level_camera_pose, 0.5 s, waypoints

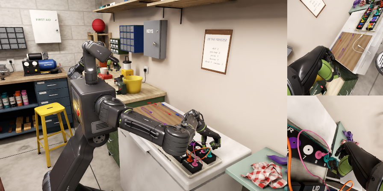R 358 607 808, 10 93 -35, 95 1 31, 6, tips 18 32 106, 18 62 108, 7 43 75, -10 40 66, -21 39 59. L -228 319 1414, 0 100 -1, -100 0 -1, 12, tips 18 -28 106, 18 -66 108, 7 -44 74, -10 -40 66, -22 -39 59. Base. Camera 686, 0 34 94, 100 0 0
R589652452510593465595501531006t500500500i500500500m500500500r500500500l500500500 L443580603500600499400500499012t500500500i500500500m500500500r500500500l500500500 B500500500

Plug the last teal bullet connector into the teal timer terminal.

R589652452511593465595501531000t500505500i501491500r500500499l500500499 L443580604499600500400499499012t500500501i501500500r500500499l500500499
